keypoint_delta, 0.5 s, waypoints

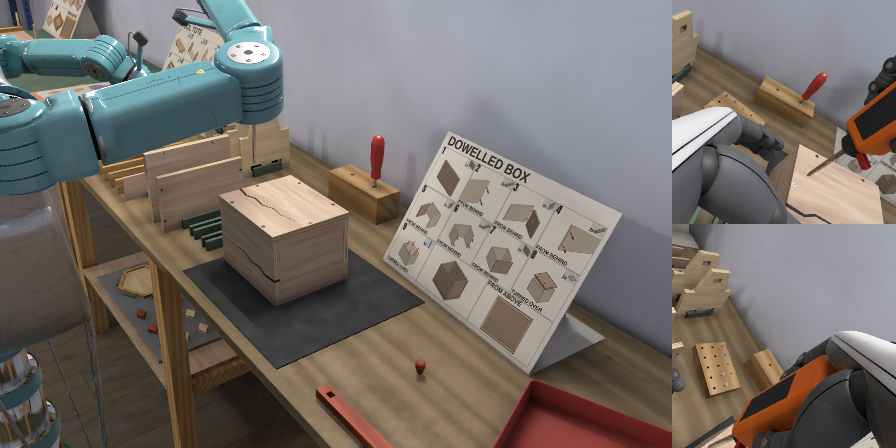R -154 385 1243, 0 100 0, 52 0 85, 36, tips 15 22 124, 21 72 125, 3 73 125. L -256 451 1246, 68 43 -59, -44 -40 -80, 96, tips 15 12 123, 21 -106 124, 4 -106 125. Base. Camera 739, 1 48 88, 100 -1 0

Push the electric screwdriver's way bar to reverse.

R499499500508500512492500487t504536487i499474492m500487496 L485463521544519535540425549t500500501i500500500m500500500 B500500500
